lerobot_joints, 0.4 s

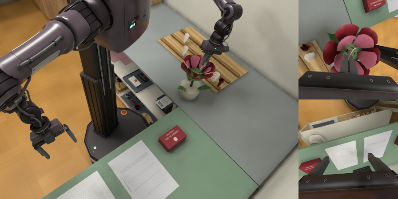R joints -42 102 -81 118 60 -10 105, 70 -450 959, 42 0 -91, 42 89 19, 110. L joints 48 73 -66 106 -74 0 -109, 376 300 1010, -9 -26 -96, -73 -64 24, 2. Torso joints 915. Base. Camera 510 -612 1822, -25 54 -81, 85 52 8
{"right_j1.pos": -41.6, "right_j2.pos": 102.2, "right_j3.pos": -81.5, "right_j4.pos": 118.4, "right_j5.pos": 59.6, "right_j6.pos": -10.1, "right_j7.pos": 104.6, "right_grip.pos": 100, "left_j1.pos": 47.6, "left_j2.pos": 72.8, "left_j3.pos": -65.5, "left_j4.pos": 106.1, "left_j5.pos": -74.3, "left_j6.pos": -0.1, "left_j7.pos": -108.9, "left_grip.pos": 2, "t1.pos": 915.0, "forward.pos": 0.0, "left.pos": 0.0, "turn_left.pos": 0.0}

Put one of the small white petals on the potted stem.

{"right_j1.pos": -41.6, "right_j2.pos": 102.3, "right_j3.pos": -81.4, "right_j4.pos": 118.4, "right_j5.pos": 59.6, "right_j6.pos": -10.2, "right_j7.pos": 104.6, "right_grip.pos": 100, "left_j1.pos": 46.4, "left_j2.pos": 71.6, "left_j3.pos": -66.3, "left_j4.pos": 104.4, "left_j5.pos": -72.6, "left_j6.pos": -1.1, "left_j7.pos": -110.1, "left_grip.pos": 0, "t1.pos": 914.9, "forward.pos": 0.0, "left.pos": 0.0, "turn_left.pos": 0.0}
